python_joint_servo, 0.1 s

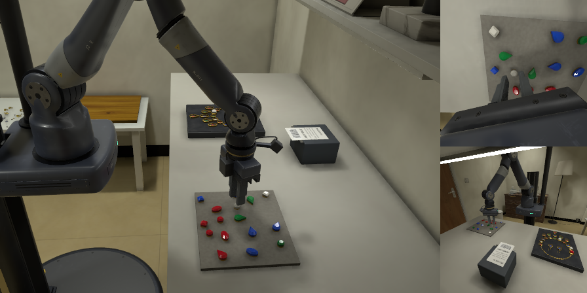R joints 22 47 88 0 44 -42, 489 -176 866, 1 0 -100, 33 -94 1, 24. Torso joints 526. Base. Camera 335 -870 1428, 13 85 -51, 99 -12 4
arm.servo_j([0.391, 0.824, 1.543, 0.002, 0.764, -0.731])
arm.gripper.move(0.024)
torso.move(0.526)
base.move(0.000, 0.000, 0.000)

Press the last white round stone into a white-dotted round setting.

arm.servo_j([0.393, 0.830, 1.539, -0.003, 0.759, -0.728])
